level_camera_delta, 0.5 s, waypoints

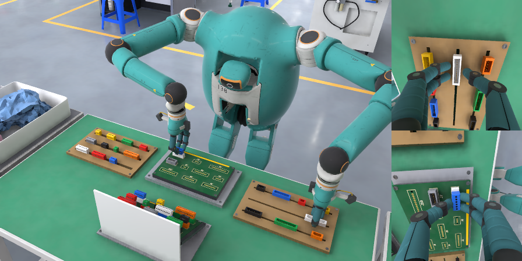R -48 816 1023, 3 100 6, 45 -7 89, 9, tips 0 -14 145, 12 12 146, -12 12 146. L 375 848 737, 3 100 4, -45 5 -89, 22, tips 0 20 145, 12 -19 147, -12 -19 146. Base. Camera 880, 1 58 81, 100 -2 0

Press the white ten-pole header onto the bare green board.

R500512501500500500491t500514494i500488495m500488495 L500501499500500500478t500492500i500507499m500508500 B500500500
